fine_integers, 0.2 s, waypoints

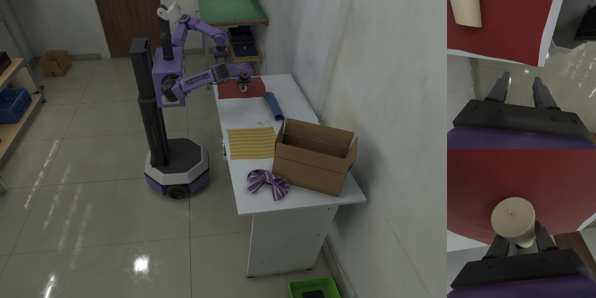R 518 106 34, 0 57 -82, -100 0 0, 51. L 385 266 101, 0 0 -100, -100 0 0, 50. Base. Camera 240 -1696 1102, 6 73 -68, 100 -9 -1
51790,10641,3389,-18739,18708,5907,5056,38468,26593,10144,-22181,22239,-6,5023,0,0,0

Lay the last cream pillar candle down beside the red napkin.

51750,10649,2526,-18768,18703,5865,4152,38466,26595,10148,-22180,22240,-7,5023,1,1,0
